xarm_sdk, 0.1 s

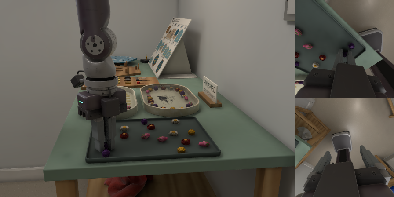R 334 -106 234, 0 0 -100, 0 -100 0, 94. L 346 306 18, 0 0 -100, -46 -89 0, 16. Base. Camera 708 -193 304, -43 86 -28, 89 45 -1
right.set_servo_cartesian([333.5, -106.2, 234.0, 179.9, 0.1, 0.0])
right.set_gripper_position(850)
left.set_servo_cartesian([345.9, 306.4, 17.7, -179.8, -0.1, -27.2])
left.set_gripper_position(141)
base.move(0.0, 0.0, 0.0)

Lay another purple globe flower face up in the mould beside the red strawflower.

right.set_servo_cartesian([333.6, -106.3, 234.0, 180.0, 0.1, 0.0])
left.set_servo_cartesian([345.6, 306.6, 21.8, -179.7, -0.2, -27.2])
left.set_gripper_position(129)
